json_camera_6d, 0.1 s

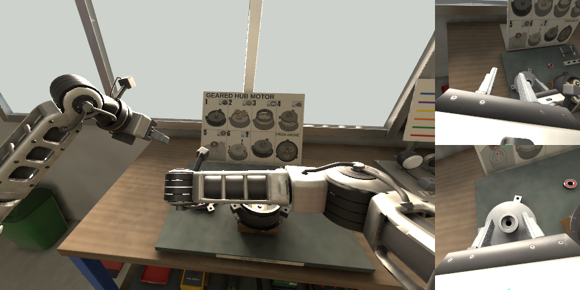R -49 129 536, 11 23 97, 99 7 -13, 60. L -169 -21 481, 34 29 89, 88 24 -41, 44. Base. Camera 441, 0 -86 -51
{"right": {"position": [-0.049, 0.129, 0.536], "rotation": [0.099, -0.971, 0.216, 0.989, 0.073, -0.125], "gripper": 0.060}, "left": {"position": [-0.169, -0.021, 0.481], "rotation": [0.338, -0.925, 0.175, 0.878, 0.243, -0.411], "gripper": 0.044}, "base": [0.000, 0.000, 0.000]}

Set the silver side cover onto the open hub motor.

{"right": {"position": [-0.049, 0.136, 0.541], "rotation": [0.099, -0.971, 0.217, 0.989, 0.072, -0.125], "gripper": 0.060}, "left": {"position": [-0.169, -0.021, 0.481], "rotation": [0.338, -0.925, 0.175, 0.878, 0.244, -0.411], "gripper": 0.044}, "base": [0.000, 0.000, 0.000]}
